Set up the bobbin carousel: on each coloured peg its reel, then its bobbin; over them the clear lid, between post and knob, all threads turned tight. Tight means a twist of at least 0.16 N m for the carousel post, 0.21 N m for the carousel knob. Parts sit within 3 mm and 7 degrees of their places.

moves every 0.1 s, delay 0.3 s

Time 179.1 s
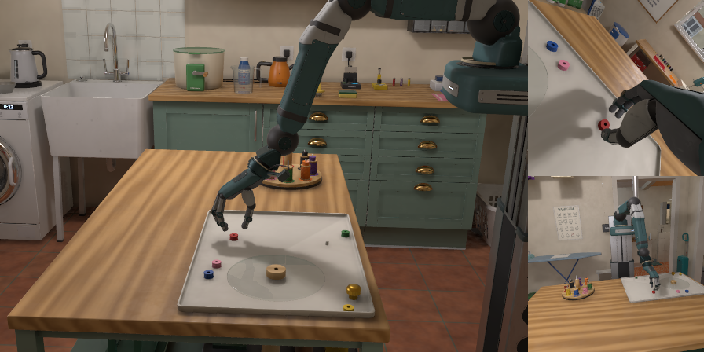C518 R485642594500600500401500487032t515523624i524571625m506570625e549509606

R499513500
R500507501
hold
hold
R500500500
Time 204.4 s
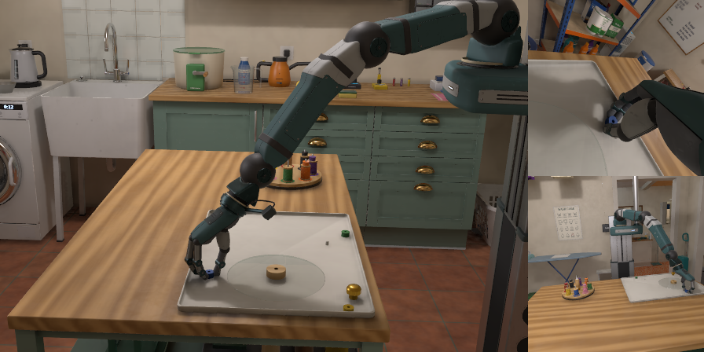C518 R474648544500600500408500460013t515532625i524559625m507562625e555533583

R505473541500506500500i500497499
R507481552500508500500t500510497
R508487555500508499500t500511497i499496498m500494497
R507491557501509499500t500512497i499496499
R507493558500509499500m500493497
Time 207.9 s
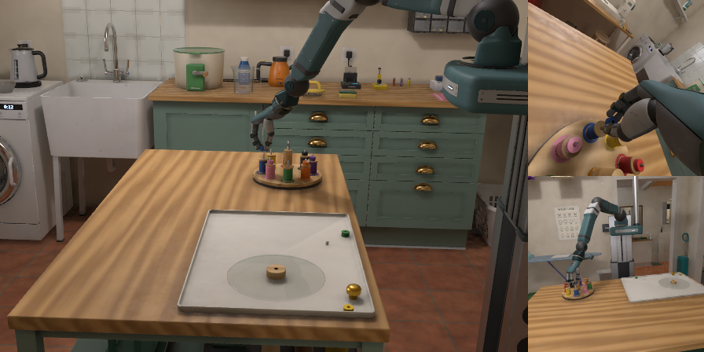C518 R500625717500600500422500562013t515532625i524559625m506561626e567503669

R502505499
R501507499
R501509500500501500500
R500513500
R500516500
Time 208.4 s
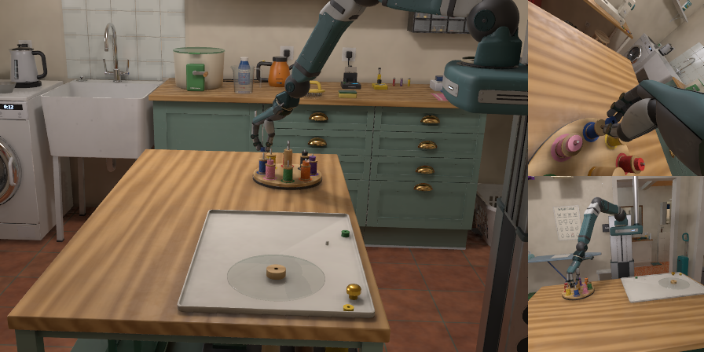C518 R501626717500600500422500562013t515532625i523559625m506561626e567504669

R501511500
hold
R501501500500500500500
Rt499510497i500496499m500494497
Rt500508498i500497500m500495498
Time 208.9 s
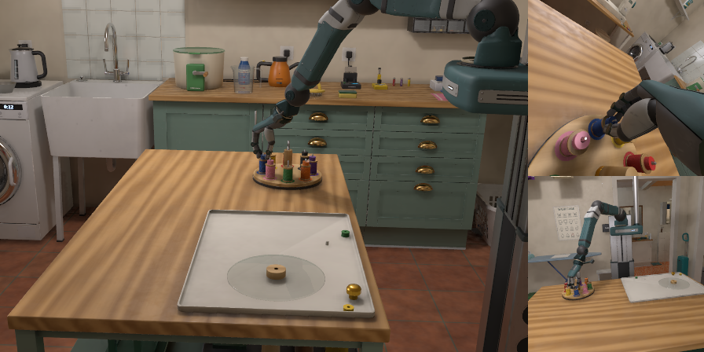C518 R501632717500600500422500563013t515532625i523559625m506561626e567509669

Rt500503500i500499500m500498500
R500501500t500499500i499501500m500501500
Rt500497500i499504500m500503500
Rt500495500i500506500m500505500
Rt500493499i500508500m500507500
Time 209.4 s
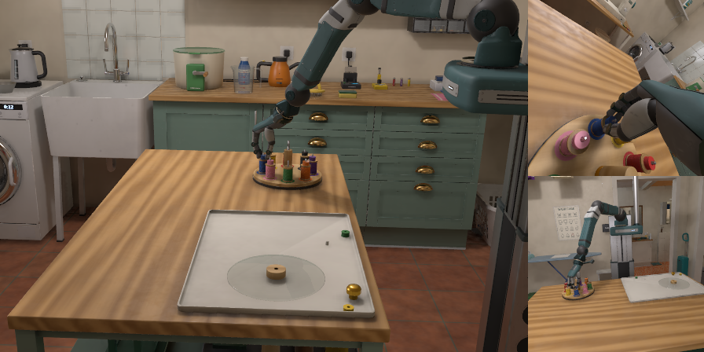C518 R501632717500600500422500562014t515531625i524560625m506561626e567509669

Rt500495499i501505500m500507500
Rt500498499m500507500
hold
Rt500501500m500501500
Rm500498500
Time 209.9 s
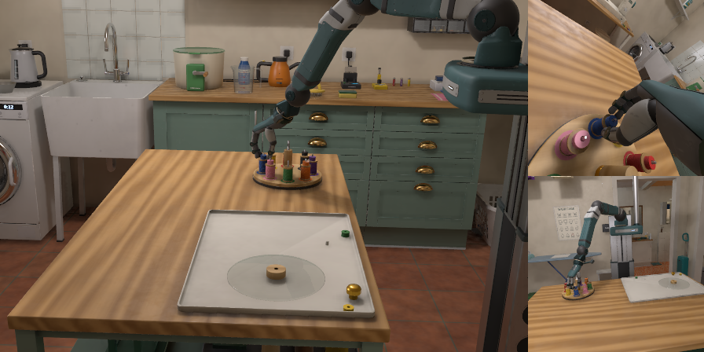C518 R501633717500600500422500563028t515525624i524568625m506568625e567509670

Rm500497500
hold
R500497500
R500482499
R502467496
R510468480500498500500
R519479462500496500500
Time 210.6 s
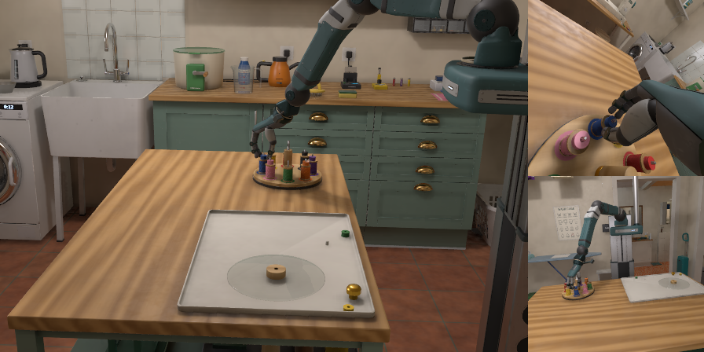C518 R501632717500600500422500563027t515525624i524568625m506568625e567509669

R523491451500495500500
R524500448500495500500
R525505447499494499500
R524507447499494499500
R524508447499494500500
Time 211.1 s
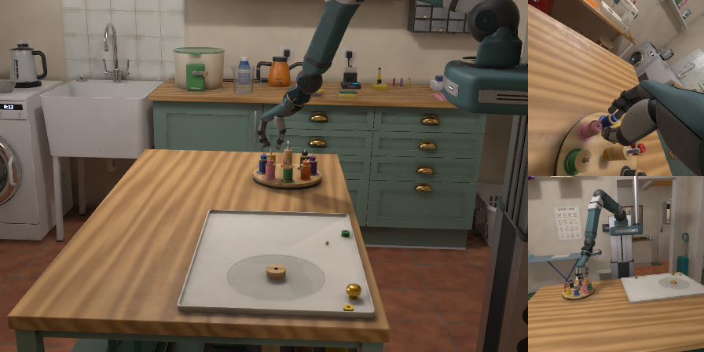C518 R509620701499600501419499558027t515526624i524568625m506568625e568491664

R524509447500493500500
R524509447500492499500
R524509447499492499500
R524509447499491500500
R524509447500490500500
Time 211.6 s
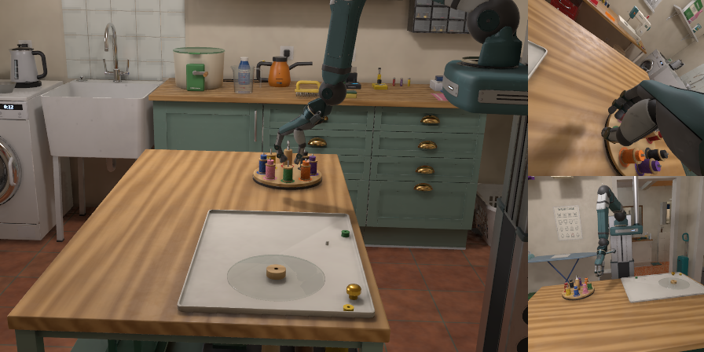C518 R522624673499600501412499548027t515526624i524568625m506568625e565485655

R524509447500489500500
R524509447499489500500
R523509447499488500500
R524509446499487500500
R524510446499486500500
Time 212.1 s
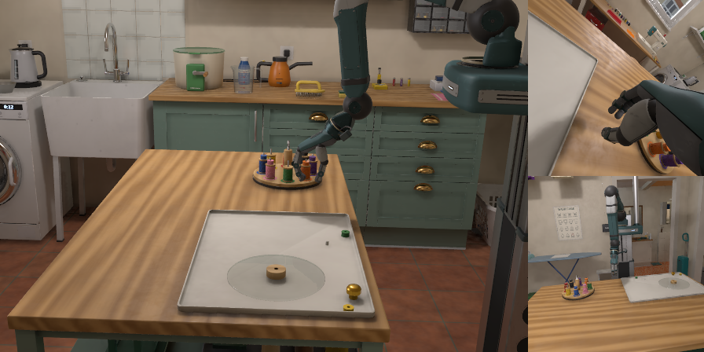C518 R534628646499600501405499531027t515526624i524568625m506568625e558487643

R524511447500485500500
R524514448500484499500
R523516450500484499500
R517520460499487500500
R511521473499491500500
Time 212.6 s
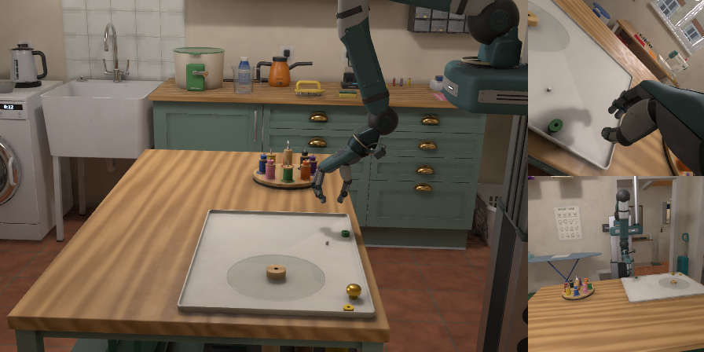C518 R547634618499600500400499506027t515526624i524568625m506568625e551496624

R506514486
hold
hold
hold
hold
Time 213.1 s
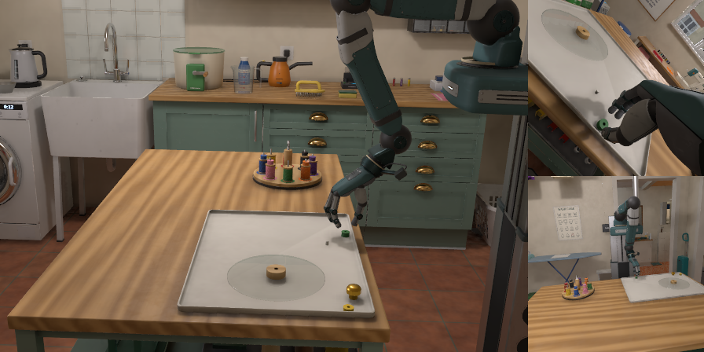C518 R553642603500600500401500489027t515526624i524568625m506568625e549508607

R498508499
R497514499500499500500
R498511499
R499504500
R498502500
R497502500
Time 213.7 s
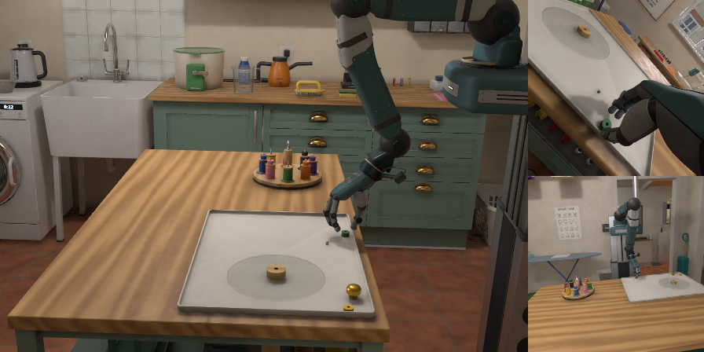C518 R553645603500600500401500488027t515526624i524568625m506568625e549511606

R495502500500500501500
R495502500
R494503499t500504500
R493504499
R492505499t500506500
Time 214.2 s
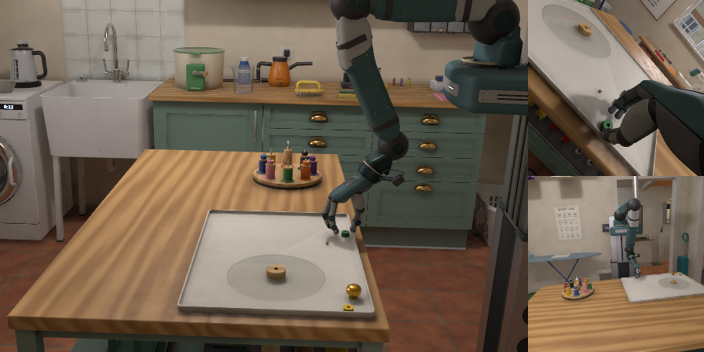C518 R552646603500600500401500488030t515523624i524568625m506568625e548511606

R492505500t501508499
R493505500t501511499
Rt501513498
R499505500
R503501501t500501500
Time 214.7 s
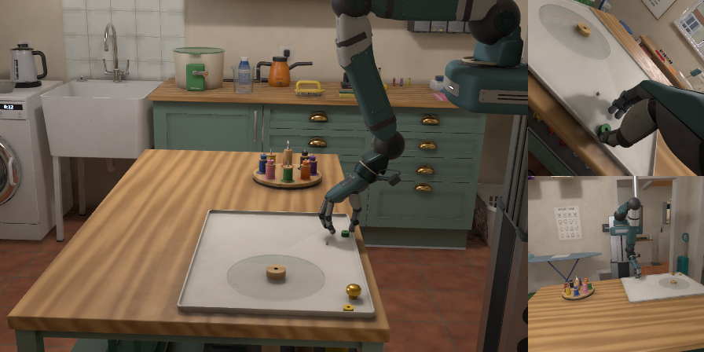C518 R550646602501600500401501488034t514518625i524568625m506568625e549510606

R504501501t500496500
R503503501t500496501
hold
hold
hold
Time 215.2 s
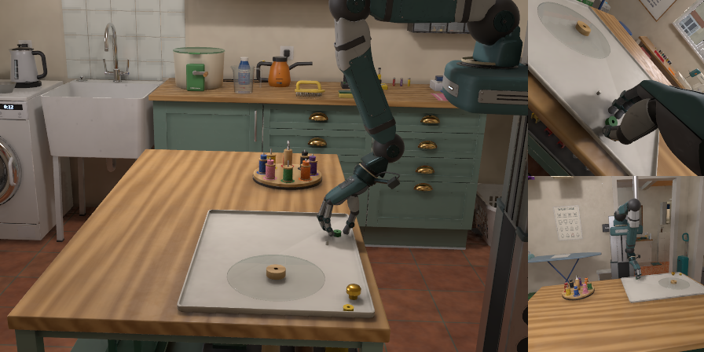C518 R549648603499600500401499488024t515529624i524568625m506568625e548512606

R498500501500501500500
R495500503
R496500503500501500500
hold
hold
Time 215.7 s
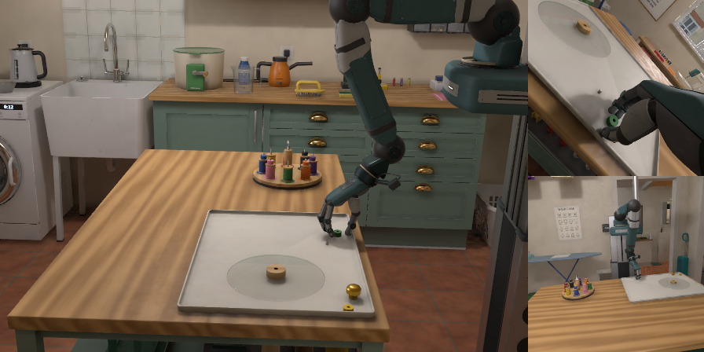C518 R549648603499600500401499489027t515526625i524568625m506568625e548513607

hold
R500500500t500506500i500495500m500496500
hold
Rt500506500i500495500m500496500
Rt500505500i500495500m500496500
Rt500505500i500495500m500496500
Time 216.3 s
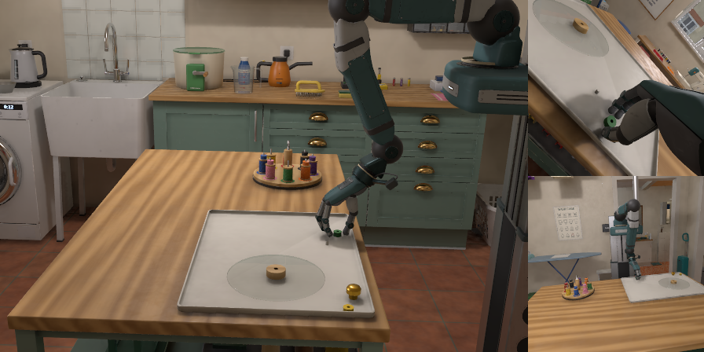C518 R548648604499600500401499489025t515527625i524567625m506567625e548512607

Rt500501499i500499500m500501500
Rt500505498i499499499m500499499
Rt500509497i499497499m500497499
Rt501511497i499495498m500495498
hold
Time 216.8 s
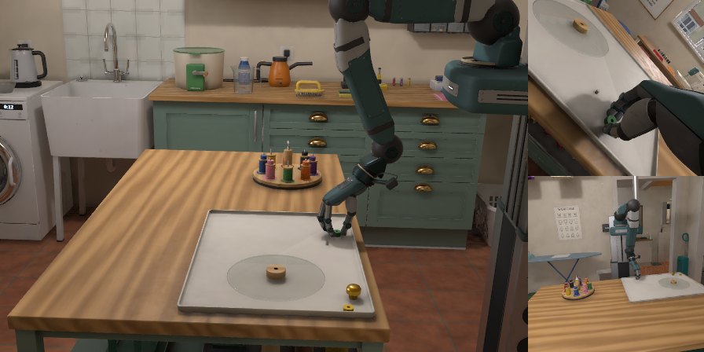C518 R548648603499600500401499489015t515532625i524561626m506563625e548512607

R500491500t501510497i499494498m500495498
R500474501
R497466512500504500500
R491468529500510500500
R486476543500514500500
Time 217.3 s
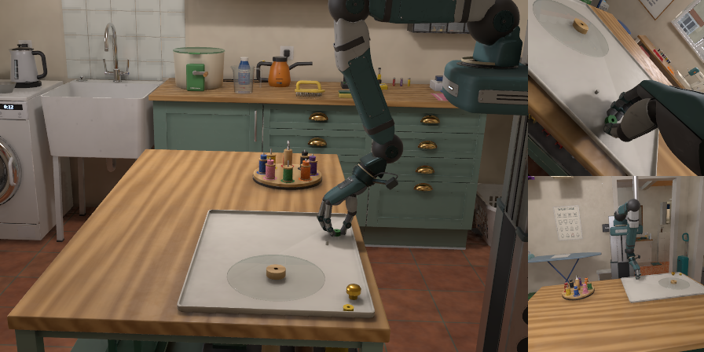C518 R548647603499600500401499489013t515534624i524561625m506563625e548511607

R484483550500516500500
R484487552500516499500
R484489553500515499500
R484491555501515500500
R484492555501514501500
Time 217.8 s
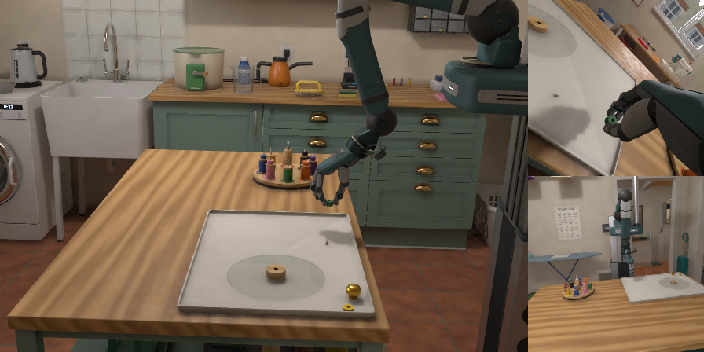C518 R544632619499600500400499508013t515534624i524561625m506563625e551494622

R484492555500513500500
R484492554500512500500
R484491554501511500500
R484492554501511500500
R484492555500510500500
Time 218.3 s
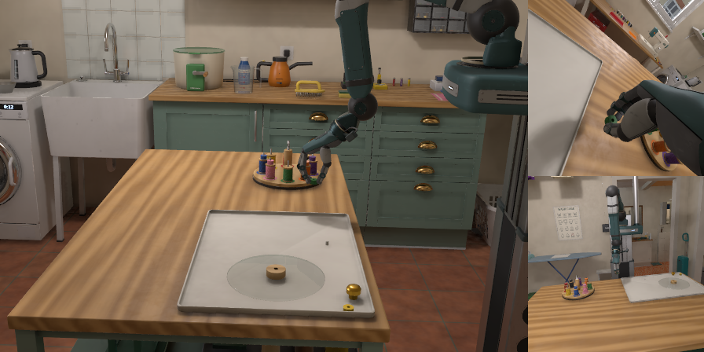C518 R535628647500600499406500534013t515534624i524561625m506563625e559487643

R484492555500509500500
R485494554501509500500
R485496554501508500500
R486501548501507500500
R489508537500505500500
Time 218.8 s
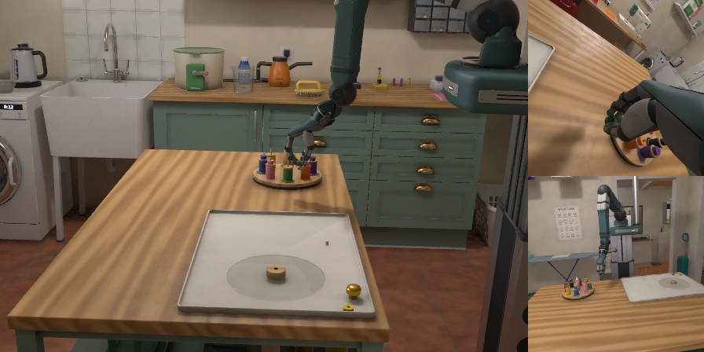C518 R526623675500600499414500552013t515534624i524561625m506563625e566484656

R494510523500503500500
hold
R501500503
R501499501501500501500
hold
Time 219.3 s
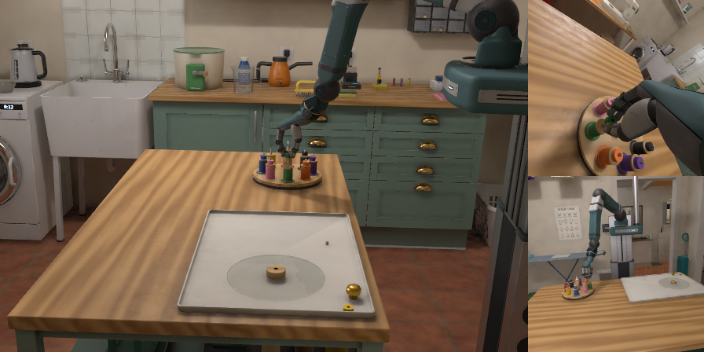C518 R520625697500600499421501561013t515534624i524561625m506563625e569489665

Rt502510497i499495499
R501502499
R501504498
R500506499
R500508500
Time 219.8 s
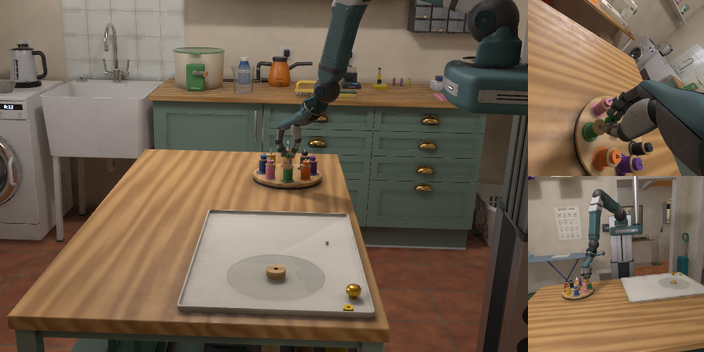C518 R520625698499600500421499561013t515534624i524561625m506563625e569490665

R500512500
R500515500
R500513500
R500507500
hold
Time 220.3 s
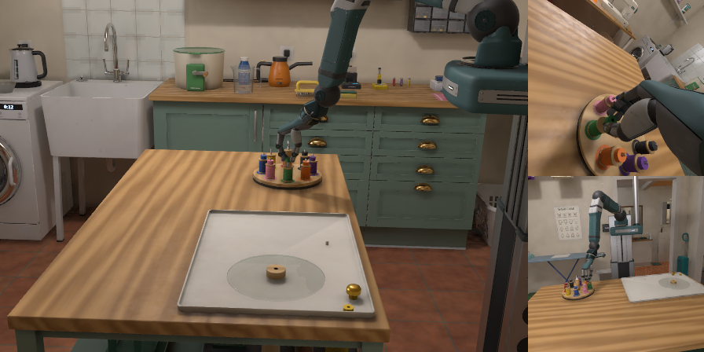C518 R520629697499600500421499561013t516534624i524561626m506563625e568493666

hold
Rt501505499i499497499m500497499
Rt500499500i500499500m500499500
Rt500498500i500502500m500502500
Rt500496500i500505500m500505500
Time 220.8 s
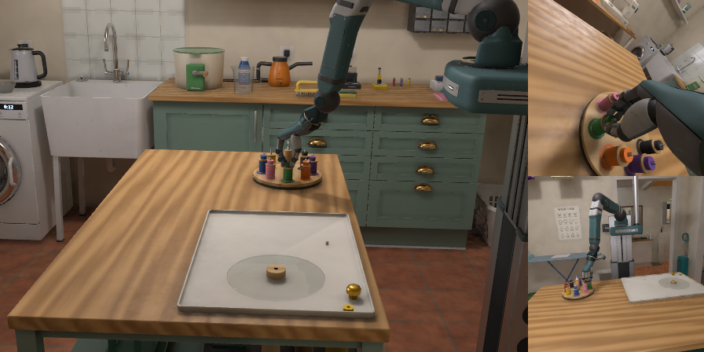C518 R520632697499600500421499561013t516534624i524561626m506563625e567496666

Rt500494500i500507500m500507500
Ri500506500m500506500
Ri500503500m500505501
Rm500501501
Rm500498500
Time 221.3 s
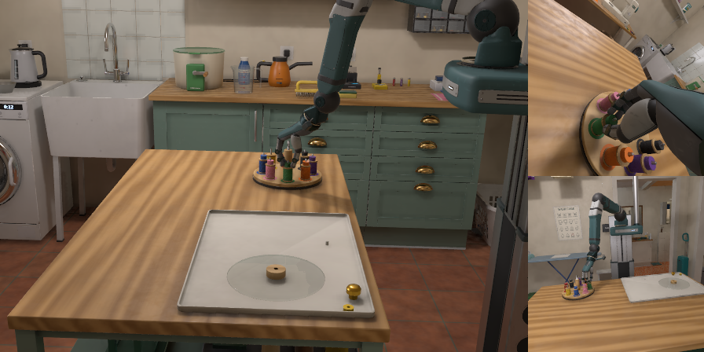C518 R520633697499600500421499561022t515529624i524565626m506567625e567496666

Rm500497500
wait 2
R500482499
R501466495500499500500
R504467476500496500500
R506479457500493499500
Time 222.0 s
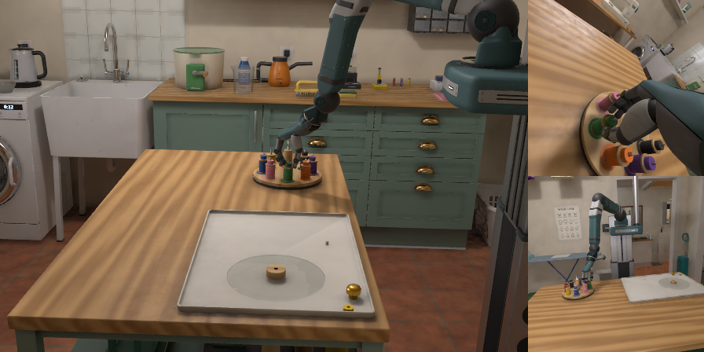C518 R520632697499600500421499561027t515526624i524568626m507568625e567496666

R507490446500491499500
R507497443500490500500
R507501442499490500500
R507503441499489500500
R507504441500488500500
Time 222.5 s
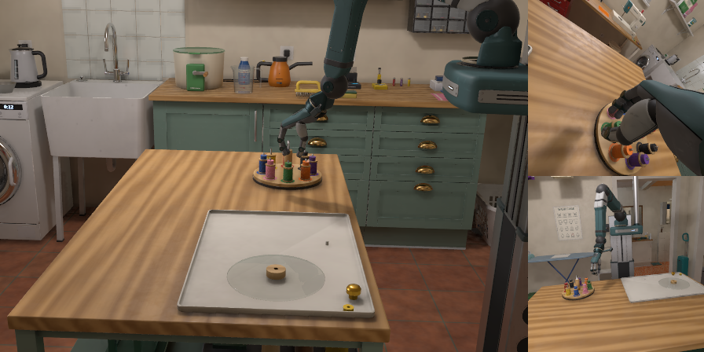C518 R523620679499600501415499552027t515526624i524568626m507568625e568482658

R507505441500487500500
R507506441499487499500
R508506441499486499500
R507505441500486500500
R507505440499485500500
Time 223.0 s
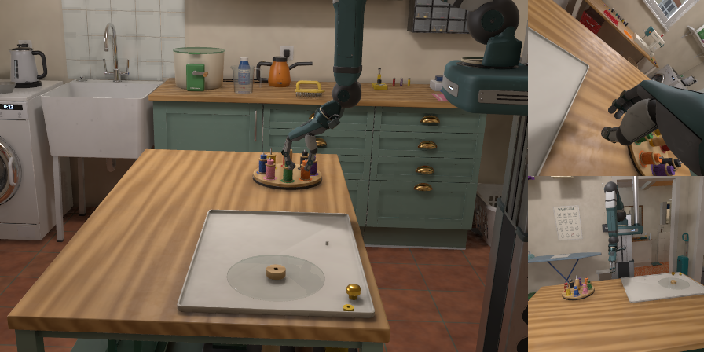C518 R527621649499600501405499532027t515526624i524568626m507568625e562481643

R507506440499485500500
R508506440499484500500
R508506440499484500500
R508506440499484500500
R507505441499484500500
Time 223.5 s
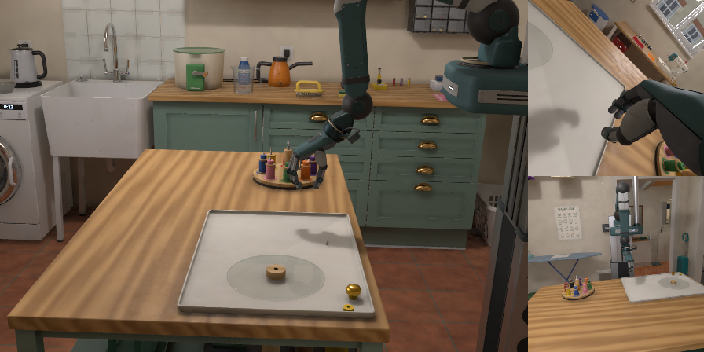C518 R530624619500600500400500505027t515526624i524568626m507568625e556483623

R507505441500484500500
R508506440500484500500
R509506440499484500500
R508505440499485500500
R509505440499485500500
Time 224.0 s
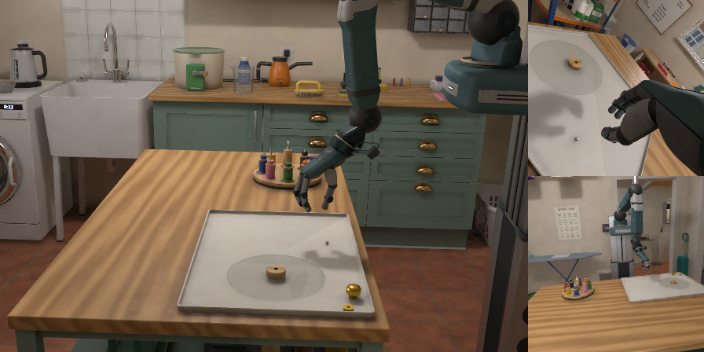C518 R534627588500600500403500476027t515526624i524568626m507568625e556486600

R509506441499486500500
R509506441499486500500
R508506441500487500500
R509507441500488500500
R509508441499488500500
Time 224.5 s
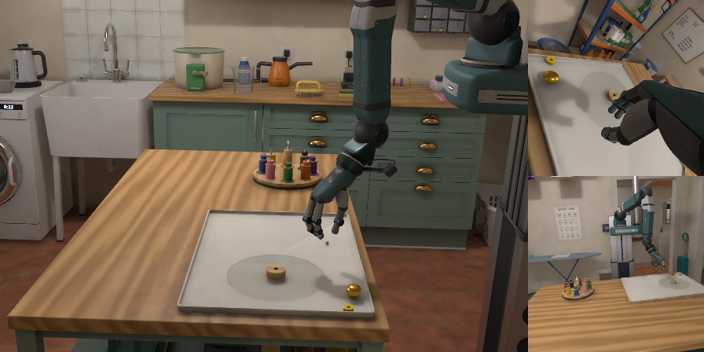C518 R537631558500600500413500450027t515526624i524568626m507568625e562490579

R509508442499489500500
R509510443499490500500
R509512445499490500500
R508516457500493500500
R506518471500495500500
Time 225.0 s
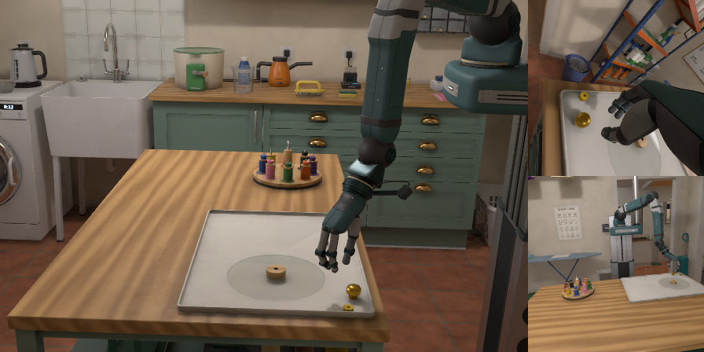C518 R541635527500600500426500432027t515526624i524568626m507568625e571495562

R503512486
R501504495
hold
hold
R502502492496499503500
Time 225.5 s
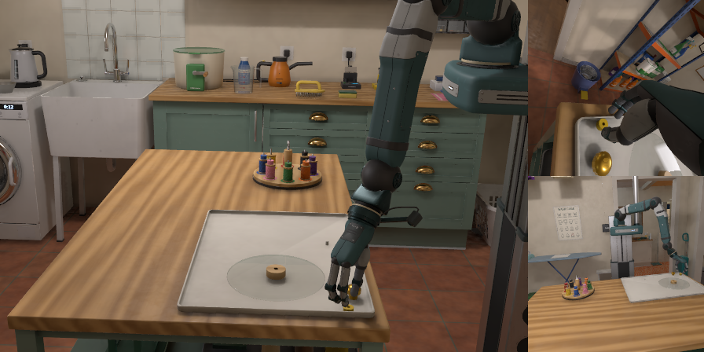C518 R543642511500600500434500425027t515526624i524568626m507568625e577505554

R503505484493498506500
R503508484493498506500
R502507489495498504500
R501505494497499502500
R501502498
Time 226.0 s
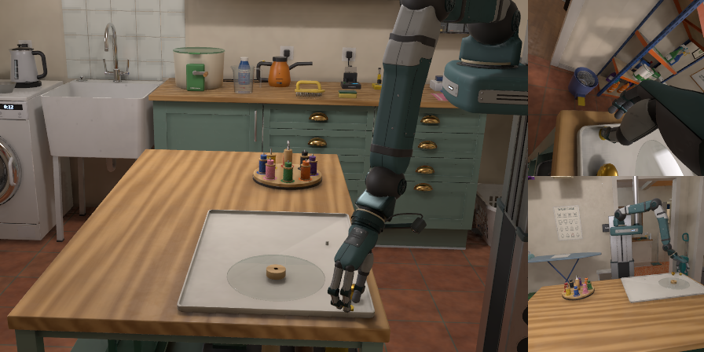C518 R544644506495600494435492424027t515526624i524568626m507568625e578508552

R500502501
R498502502
R497502503500501500500
R496503504t499500500
R495503505500501500500
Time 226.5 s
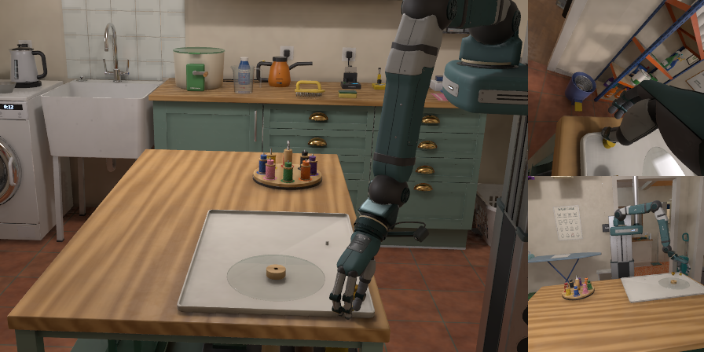C518 R544645504492599490436487424027t516526624i524568626m507568625e578512551

R495504506500501500500t497499500
R494503506500501500500
R494500505500502500500t500499500
R494499505
R494499506500501500500
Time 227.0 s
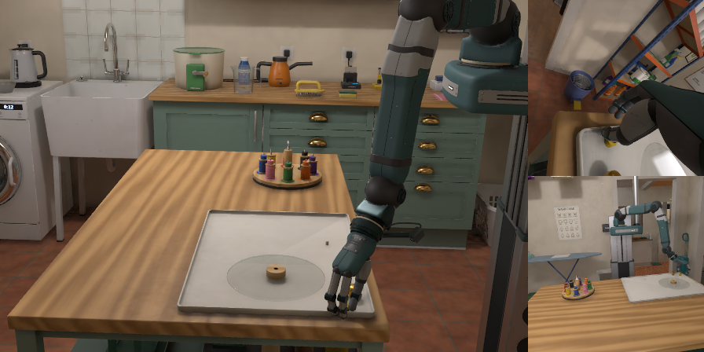C518 R542646506492599491435488425027t515526624i524568626m507568625e577513552

R494499506500502500500
R493499506
R493500506500502500500
R494500506
R496500504
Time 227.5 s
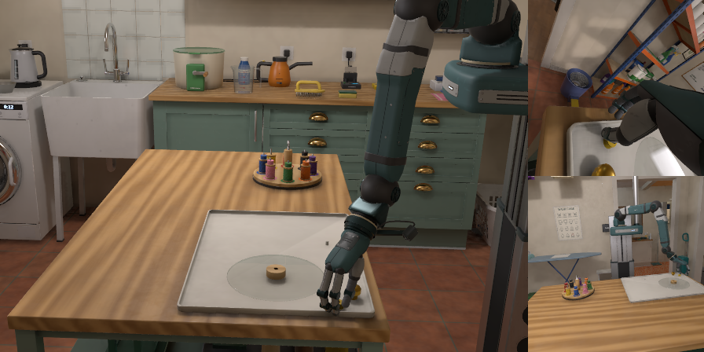C518 R538646508492599491433487427028t515525624i524568626m507568625e575512554

R498500502
R500500505502501498500
R500500510503502497500
R500500512504502496500
R500502512505501495500
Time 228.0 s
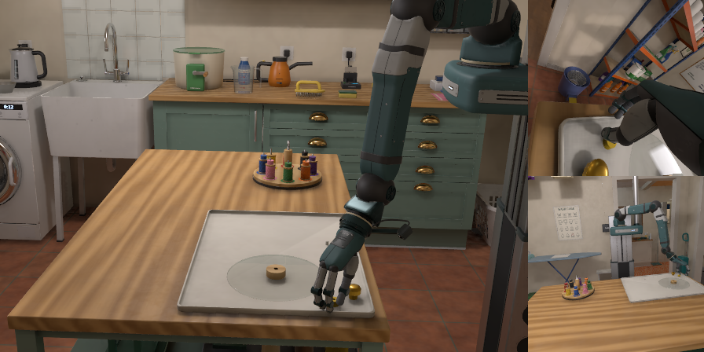C518 R536646511492599491431488428028t515525624i524568626m507568625e574512555

R500503509504501496500
R499504506503501497500
R499503504
R500501502
hold
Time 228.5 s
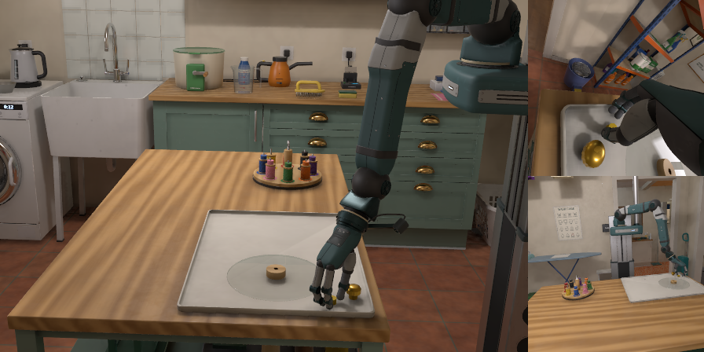C518 R537647516499600499429498430028t515525624i524568626m507568625e573510557

hold
R499501504500501500500
R498502508
R499501507500501500500
R499500503
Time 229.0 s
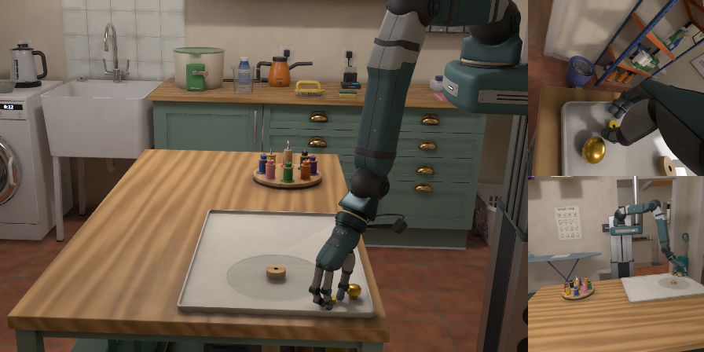C518 R537648517500600500428499430028t515525624i524568626m507568625e572511557

hold
hold
Rt500505500i500494500m500495500
hold
Ri500494500m500495500
Rt500504500i500494500m500494500
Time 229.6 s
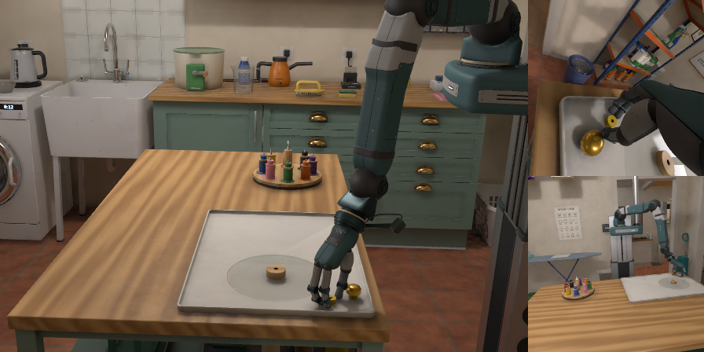C518 R536648519500600500427500431028t515525624i524568626m507568625e571511558

Rt500504500i500494500m500495500
Rt500501500i500494500m500494500
Rt500502499i499498499m500498499
Rt500507498i499497498m500497498
Rt501512497i499497498m500497498
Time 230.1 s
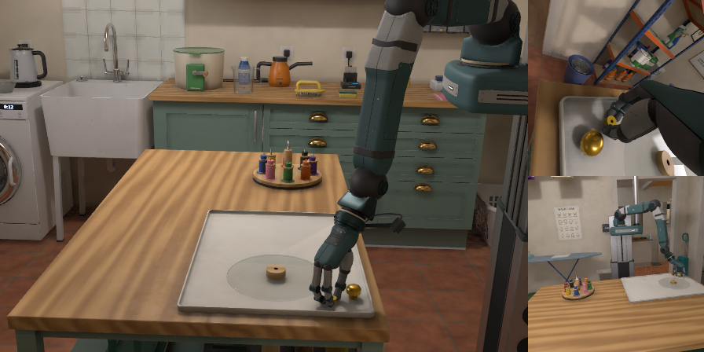C518 R536648519500600500427500431015t516530625i524560626m507561626e571511558

Rt501512497i499496499
R500497500i499495499m499495498
R500482501
R499467505500501500500i499494498
R497467523500504500500
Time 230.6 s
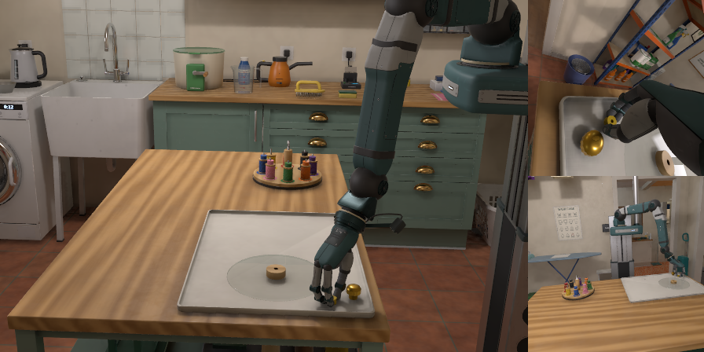C518 R536648519500600500427500431013t515532624i524559626m507560626e571511558

R494475542500507500500
R492484553500510500500
R491489556500511499500
R491492557501512499500
R491493558501512500500
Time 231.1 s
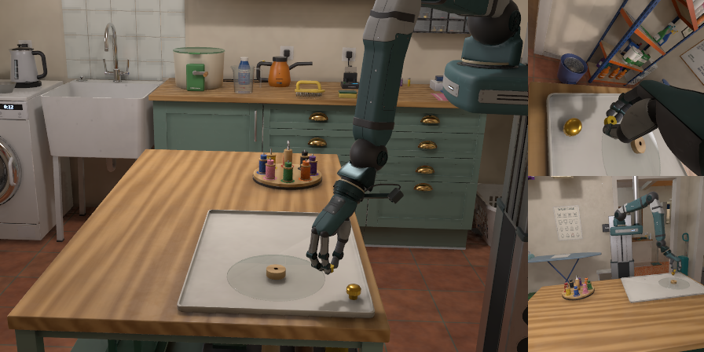C518 R535635531499600499423499437013t515531624i524559626m506560625e570497563

R490495559500513500500
R490495559500513500500
R490496559501513500500
R490496558501514500500
R490496559500515500500
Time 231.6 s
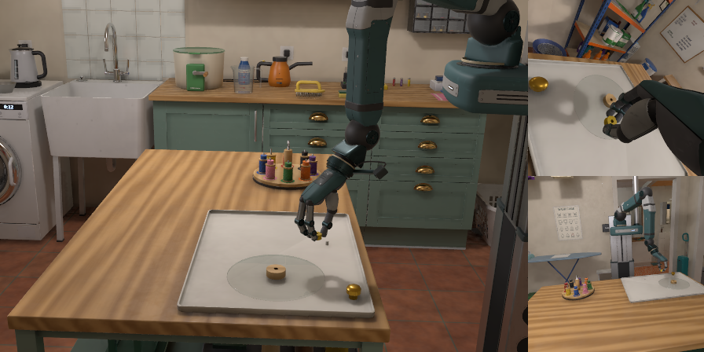C518 R531631561500600499410499456013t515531624i524559626m506560625e562491579

R491497560500515500500
R491497560501515500500
R490497559501515500500
R490496559501515500500
R491496560501515500500
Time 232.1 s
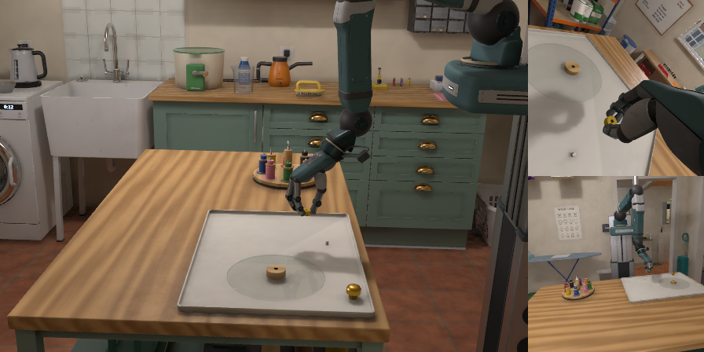C518 R527629591500600499402500481013t515531624i524559626m506560625e556488599

R491497560501515500500
R491497560501515500500
R491496559501514500500
R492496559501514500500
R492497559500513500500
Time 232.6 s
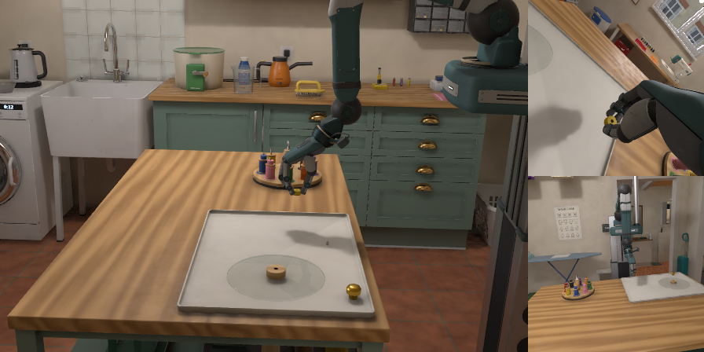C518 R523627621500600499400500509013t515531624i524559626m506560625e554486621

R492497559500513500500
R492496559501512500500
R492496560501512500500
R492496559501511500500
R492497559500511500500
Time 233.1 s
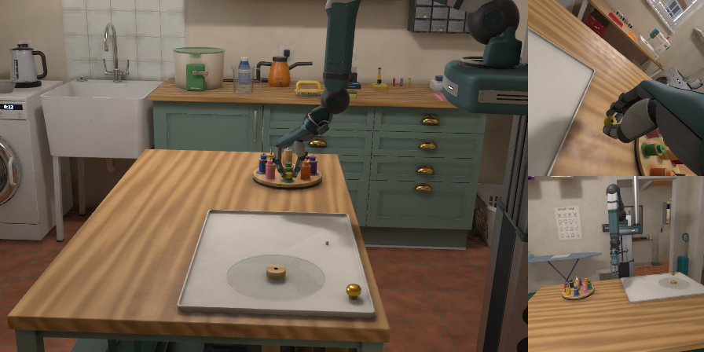C518 R518625652500600499406500533013t515531624i524559626m506560625e558485640

R492497559500510500500
R493497559501510500500
R493497558501509500500
R493497558501508500500
R493498558501508500500
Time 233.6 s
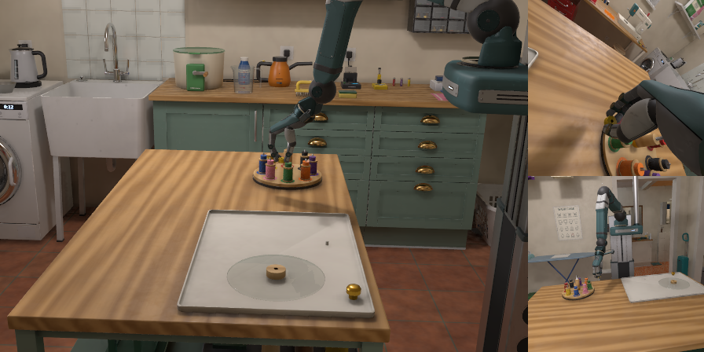C518 R514623682500600499414500551012t515531624i524559626m506560625e564487655

R492499558500508501500
R492501558500508501500
R493503556501507500500
R495506546501505500500
R496509534501503500500t500510497
